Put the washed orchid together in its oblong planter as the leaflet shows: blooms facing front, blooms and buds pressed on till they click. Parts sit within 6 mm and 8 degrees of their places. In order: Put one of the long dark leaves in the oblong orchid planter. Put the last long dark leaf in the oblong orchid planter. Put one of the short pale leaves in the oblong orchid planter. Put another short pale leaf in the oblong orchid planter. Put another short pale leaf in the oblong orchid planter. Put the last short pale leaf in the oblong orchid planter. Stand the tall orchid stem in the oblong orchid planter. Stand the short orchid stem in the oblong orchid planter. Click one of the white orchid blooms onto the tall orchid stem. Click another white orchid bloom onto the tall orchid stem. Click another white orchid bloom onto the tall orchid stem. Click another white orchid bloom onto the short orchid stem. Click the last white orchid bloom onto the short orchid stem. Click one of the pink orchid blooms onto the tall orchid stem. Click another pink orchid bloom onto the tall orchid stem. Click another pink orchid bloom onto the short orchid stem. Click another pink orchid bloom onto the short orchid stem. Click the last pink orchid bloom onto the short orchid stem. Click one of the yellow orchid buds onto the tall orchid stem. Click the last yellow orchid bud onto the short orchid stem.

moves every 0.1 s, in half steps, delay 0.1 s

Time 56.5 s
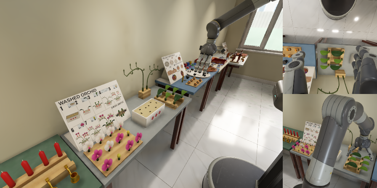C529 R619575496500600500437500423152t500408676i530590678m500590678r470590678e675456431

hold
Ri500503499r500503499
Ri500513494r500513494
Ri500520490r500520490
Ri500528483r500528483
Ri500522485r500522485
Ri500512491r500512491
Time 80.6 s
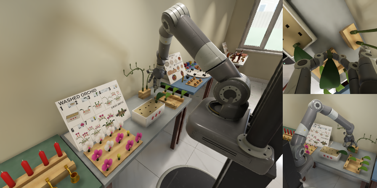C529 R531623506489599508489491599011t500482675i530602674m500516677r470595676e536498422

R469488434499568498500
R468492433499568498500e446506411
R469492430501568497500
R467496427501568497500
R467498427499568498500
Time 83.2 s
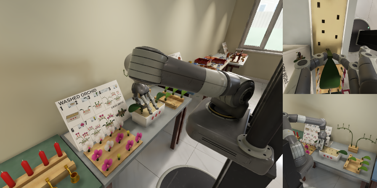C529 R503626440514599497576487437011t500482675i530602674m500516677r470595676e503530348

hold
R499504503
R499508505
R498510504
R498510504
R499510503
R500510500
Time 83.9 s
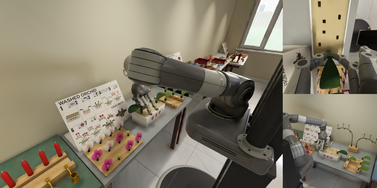C529 R502628441514599497576487437011t500482675i530602674m500516677r470595676e502531349

R500508500501500502500
R500508500503500501500
R500510500
R500512500503502501500
R500512500
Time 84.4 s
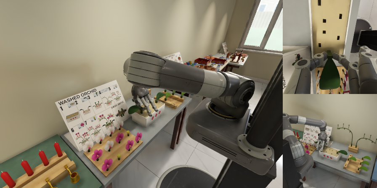C529 R502631441514599498576488436011t500482675i530602674m500516677r470595676e502533348

R500510500
R500510500
R500512500
R500512500
R500510500
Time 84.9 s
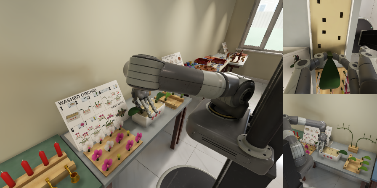C529 R502634440513599498576489436011t500482675i530602674m500516677r470595676e501536348

R501510502501500502500
R501510502
hold
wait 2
R498500501t500516493i500504498m500474488
R498498501t500501499i500501500m500497499
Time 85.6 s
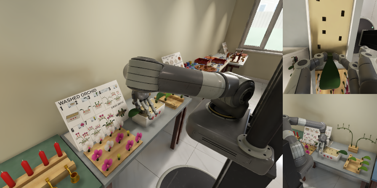C529 R502636440513599499576490436011t500482675i530602674m500516677r470595676e501537348

Rt500499500m500501500
Rt500497500m500502500
Rt500497500m500502500
R501498502t500492500i500506496m500507500r500507497
R501484502t500492501i500508495m500509500r500518490
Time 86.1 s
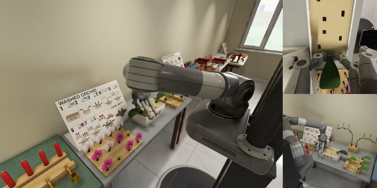C529 R502636441513599499576490436017t500479675i530601675m500519678r470595676e501537348

R500468500i500514490m500507500r500520488
R501460502500498500500i500519486r500518488
R504462507500494500500r500513490
R510474524500480500500i500513490r500509493
R517486546501466497500i500506495
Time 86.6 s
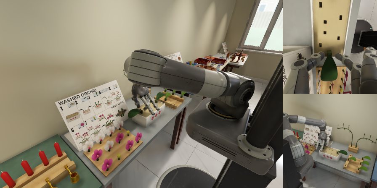C529 R502628441512599499577490437033t500471676i530615665m500527678r470619662e502531348

R523492568501450497500t500499500i500505496r500503498
R530490583501436497500i500504496r500501499
R535488591502430496500
R536488593505428497500i500503497e507466569
R536488590503428498500i500503497e512464570
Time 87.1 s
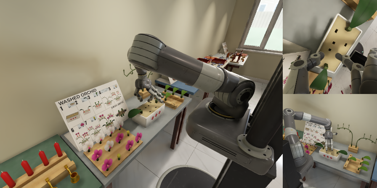C529 R510625461514599506598488483034t500470676i530622660m500527678r470624657e503522364

R539490591504430500500
R542494592504430500500
R544496591504428500500
R548500590504428502500i500503497
R551504591504430502500
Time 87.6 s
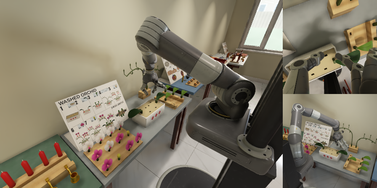C529 R520623486507598516586486550034t500470676i530621661m500527678r470624657e509510387

R553506590502432503500e561468608
R553508583502434503500i500503497e565478606
R555512579501434502500
R555514579498436501500i500503497
R557518578498434501500i500506494
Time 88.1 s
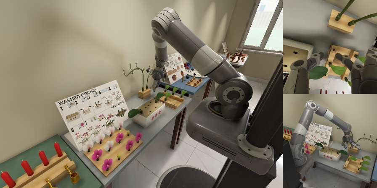C529 R535625510494598517537487592034t500470676i530619662m500527678r470624657e527503417

R561522577498430501500
R564524574498430501500
R564526571497430499500e573544584
R557526563499430498500i500506495e564552574
R551526556499432498500i500503497
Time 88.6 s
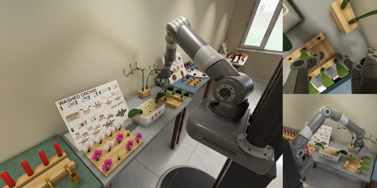C529 R551631531486599506471490595034t500470676i530619662m500527678r470624657e547511444

R542522545501442497500i500504497
R533518534502452499500i500503497
R521512522502464499500
R514508515502478499500
R507504507500490500500
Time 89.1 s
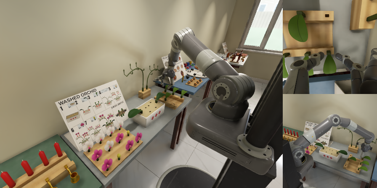C529 R562637542487599498427492568034t500470676i530624657m500527678r470624657e561522456

hold
hold
hold
hold
R499512498t500505500m500496500
R499524498
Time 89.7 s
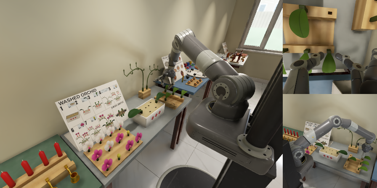C529 R563637543487599498424492564034t500470676i530625657m500527678r470624657e562523457

R500532500499500498500t500505500m500496500
R500534500t500505500m500496500
R500526500t500505500m500496500
R502518499t500505500m500496500
R500508500t500505500m500496500
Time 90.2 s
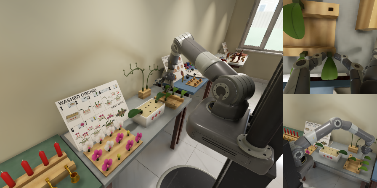C529 R562645543488599497424493564021t500477676i530625657m500522678r470624657e562528459

Rt500505500m500496500
Rt500499500m500496500
Rt500505498i500499501m500491497r500499501
Rt500517492i500493506m500475488r500494505
Rt500528486m500462478r500493506
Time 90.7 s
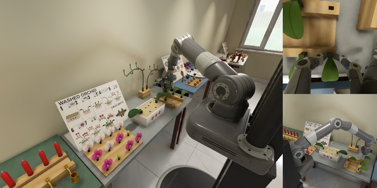C529 R562646543488599497424492564015t500480676i530625657m500518678r470624657e562529459

R502498499t500530484i500492506m500459475r500492506
R500484500t500529485i500492506r500492506
R500468500i500492506r500492506
R499456498t500528486i500492505r500492505
R499454498500498500500i500492505r500492505
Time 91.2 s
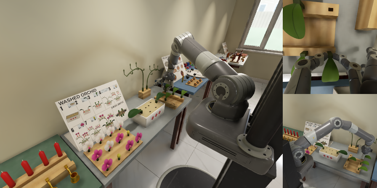C529 R562643543488599498424492564011t500482675i530613666m500517677r470613666e562526459

R494464494500492500500i500492505r500492505
R489478486500484500500i500492505r500492505
R474480469499470498500i500492505r500492505e481474481
R458474451501454497500
R442468432501442497500
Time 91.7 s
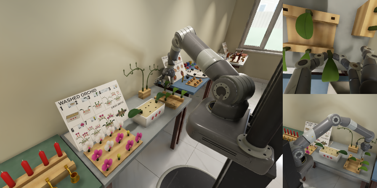C529 R559634539488599496416492553011t500482675i530601674m500517677r470601674e560519455

R433464417501438497500
R430466412501438497500
R429468410499438498500
R429470410499440498500e476448442
R431474406499442498500e477450439
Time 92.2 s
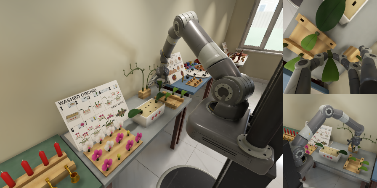C529 R542625517493600493400493498011t500482675i530598676m500517677r470598676e554501440

R433478402500442500500e485452441
R438484399500442500500
R450496399498444501500
R460508405497446499500
R474518422497454499500
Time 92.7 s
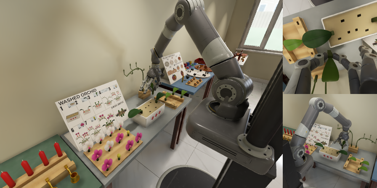C529 R525620490498600492417493445011t500483675i530598676m500517677r470598676e551488424

R483524442498464501500
R493524469498478501500
R497520488498492501500
hold
R500502500
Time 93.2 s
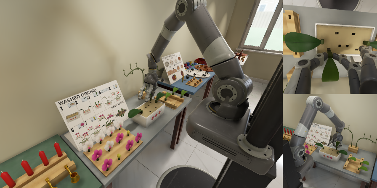C529 R520626476500600490436493424011t500483675i530598676m500517677r470598676e550486421

hold
hold
hold
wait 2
R502502499
R502508499
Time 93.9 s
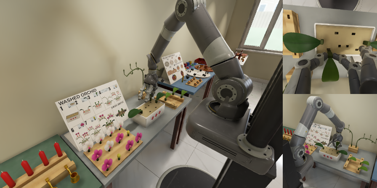C529 R520626476500600490436492424011t500483675i530598676m500517677r470598676e550486421

R503510501
R503510501
R502510499
R500510500
R500510500
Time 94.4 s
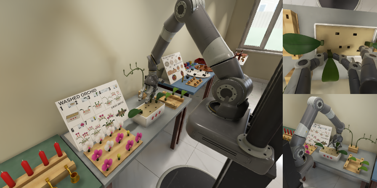C529 R521629476500599490436492424011t500483675i530598676m500517677r470598676e550487423

R500510500
R500510500497498499500
R499510503
R501512502498500501500
R501510502498500501500
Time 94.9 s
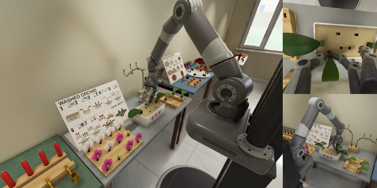C529 R521632477500599489436492423011t500483675i530598676m500517677r470598676e549489425

R501510502
R500510500
R500510500
R500510500
R500510500498500501500
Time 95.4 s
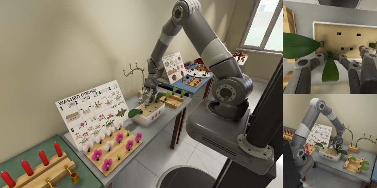C529 R521635477500599488436491423011t500483675i530598676m500517677r470598676e548491427

R500510500
R500508500500500500500
hold
hold
R500502500t500514494m500477490
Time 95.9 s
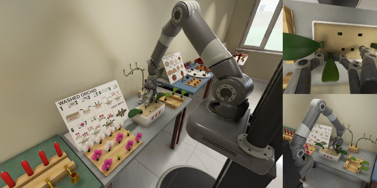C529 R521636477500599487436490423011t500483675i530598676m500517677r470598676e548492428

R500500500t500499500m500499500
Rt500499500m500501500
R500500500t500498500m500502500
Rt500497500m500503500
R500498500t500492500i500508496m500507500r500508496
R502484499t500490500i500515491m500508500r500515491
R502468499t500493501i500514491r500515491e503484482
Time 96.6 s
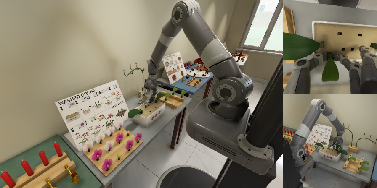C529 R521636477500599487436490423020t500478675i530600675m500522678r470600675e548492428

R500460500i500511492m500503501r500512492
R501456502500504500500i500511491r500510492
R510456513499516498500t500499500i500511491r500507494
R521456522496530498500
R534456536495548499500i500505496r500504497
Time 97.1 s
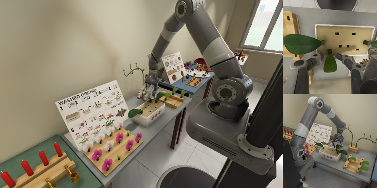C529 R522625478499599488432490427034t500471676i530619661m500528678r470617664e551487423

R547456546495560499500
R560470552494566501500r500505496
R565490556492568502500r500505496
R569506559493568504500r500505496e517520536
R569516559494568506500r500504496e517522536
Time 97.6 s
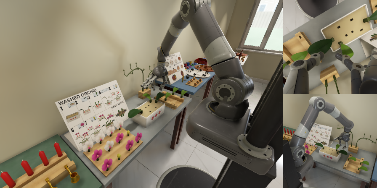C529 R535616490491598484404487476034t500470676i530625657m500528678r470621661e557486426

R568524554495568508500
R565532549497566507500
R555548532498564508500
R543560516500560507500
R527562498501548506500
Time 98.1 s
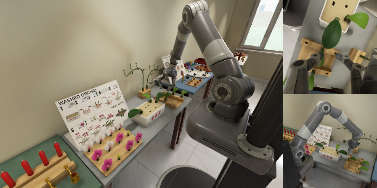C529 R553625504476597490410482540034t500470676i530625657m500528678r470625657e563493437

R515560486500536504500
R507544484502522503500
R501526490503512501500
R499512494e493502500
R498504497500500500500e493502500
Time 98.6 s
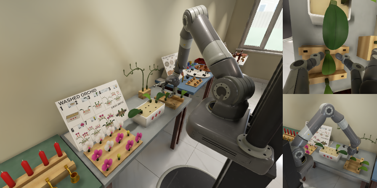C529 R557638503471596499427478565034t500470676i530625657m500528678r470625657e565496441

hold
hold
hold
R499510498t500504500m500494499
R498522497501500502500
